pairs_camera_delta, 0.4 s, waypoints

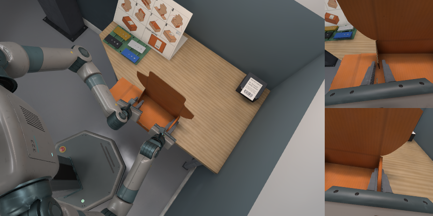R 65 78 1252, 47 -42 78, 78 62 -13, 9. L -125 -37 1279, 28 -35 89, 87 50 -8, 25. Base. Camera 2099, 8 -29 -95

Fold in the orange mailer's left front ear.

R: position x=-2 y=+6 z=+21 rotation rx=+0.2 ry=-0.2 rz=+0.1 grip=-4 | L: position x=-28 y=+7 z=-87 rotation rx=-17.8 ry=-5.4 rz=+7.8 | base forward=+0 left=+0 turn_left=+0.0
